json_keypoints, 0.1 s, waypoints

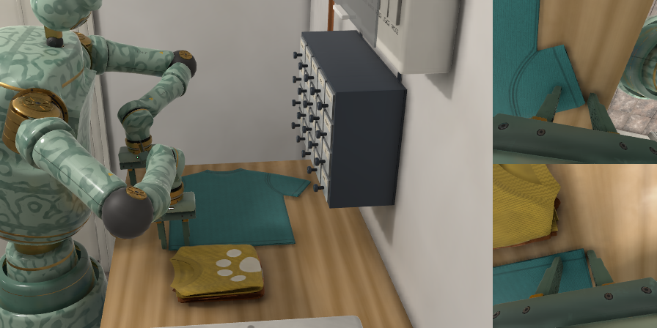R 372 -187 765, 5 -1 -100, -100 1 -5, 42. L 284 83 764, 5 0 -100, -100 0 -5, 45. Base. Camera 456 -1480 1631, 6 89 -46, 100 -7 -1
{"right": {"points": [366.1, -185.4, 884.6, 403.1, -187.2, 766.3, 340.9, -186.8, 763.2]}, "left": {"points": [278.9, 83.3, 883.5, 251.9, 83.5, 762.2, 316.8, 83.3, 765.1]}, "base": [0.0, 0.0, 0.000]}

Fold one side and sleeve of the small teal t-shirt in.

{"right": {"points": [364.1, -185.3, 880.6, 401.2, -187.1, 762.3, 338.9, -186.6, 759.2]}, "left": {"points": [278.6, 83.4, 879.5, 251.9, 83.5, 758.1, 316.8, 83.3, 761.2]}, "base": [0.0, 0.0, 0.001]}
